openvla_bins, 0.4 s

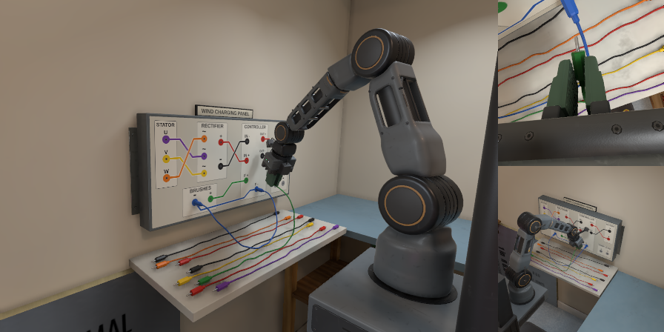R 82 51 954, -23 83 51, 86 -6 50, 12. Base. Camera 378, 3 -99 -15

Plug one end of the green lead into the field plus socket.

90 133 116 128 80 119 0 128 128 128
